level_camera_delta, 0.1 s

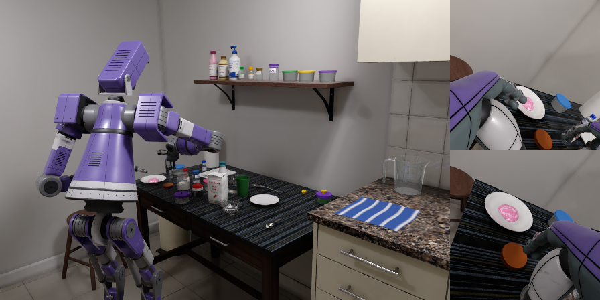R -326 608 1973, 0 100 -1, -30 1 95, 92, tips 15 -7 124, 24 100 125, 6 100 125, -10 40 66. L -469 546 1871, 73 39 56, 63 -7 -78, 92, tips 15 7 124, 24 -100 125, 6 -100 125, -10 -40 66. Base. Camera 710, -1 23 97, 100 2 0

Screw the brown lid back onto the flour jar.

R492517546501504500501t500499499i500500500m500500501r500500500 L500500500500500500501t500500500m500500499r500500500 B500500500
